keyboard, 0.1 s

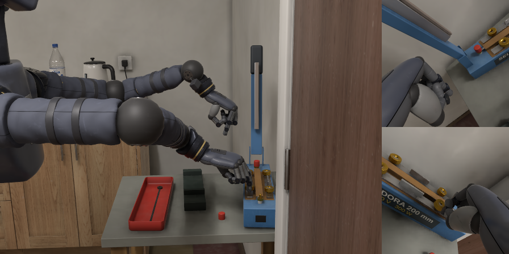R 113 451 1120, 31 95 -4, 95 -31 -11, 0, tips 26 74 101, 14 74 126, 6 44 74, -10 40 65, -21 39 60. L 102 373 1429, 0 100 0, -99 0 11, 0, tips 21 -44 80, 18 -47 124, 6 -43 74, -10 -40 66, -23 -38 59. Base. Camera 525, -1 24 97, 100 2 0

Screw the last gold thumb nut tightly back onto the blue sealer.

R> a3 w5
